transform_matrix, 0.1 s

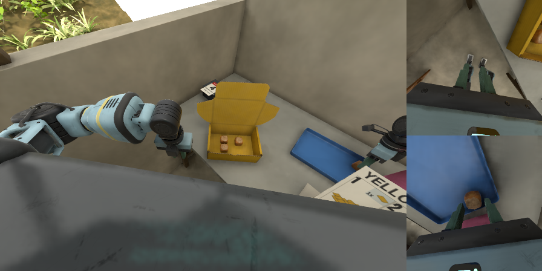R 466 -631 48, -15 -11 -98, 65 -76 -1, 47. L 342 139 123, 0 0 -100, 6 -100 0, 24. Base. Camera 132 11 590, 55 9 -83, 16 -99 0
right matrix: 0.745 0.650 -0.148 0.466 0.641 -0.760 -0.110 -0.631 -0.184 -0.013 -0.983 0.048; gripper: 0.047
left matrix: 0.998 0.062 0.001 0.342 0.062 -0.998 -0.004 0.139 0.001 0.004 -1.000 0.123; gripper: 0.024
base: 0.000 0.000 0.000

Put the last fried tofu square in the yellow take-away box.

right matrix: 0.744 0.652 -0.142 0.466 0.643 -0.758 -0.112 -0.631 -0.181 -0.008 -0.984 0.029
left matrix: 0.998 0.063 0.002 0.342 0.063 -0.998 -0.004 0.139 0.002 0.004 -1.000 0.123
